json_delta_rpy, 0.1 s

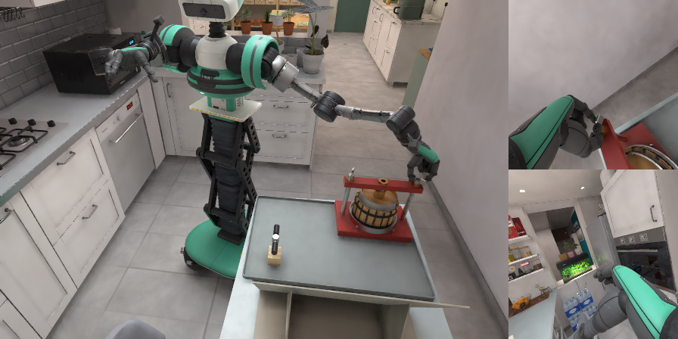R 468 16 516, 59 68 -44, 81 -49 32, 96, tips 15 -12 123, 21 106 124, 4 106 125, -13 107 122, -28 104 102. L 156 837 219, 1 -1 -100, 34 -94 1, 11, tips 16 -30 124, 18 -68 125, 6 -43 74, -10 -40 66, -22 -39 59. Base. Camera 1086 733 826, -71 -37 -59, -46 89 0

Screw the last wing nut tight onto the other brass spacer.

{"left": {"grip": 0.00, "thumb": {"thumb_x": 0.4, "thumb_y": -2.7, "thumb_z": -1.6}, "index": {"index_x": 0.7, "index_y": 2.2, "index_z": -0.9}}}
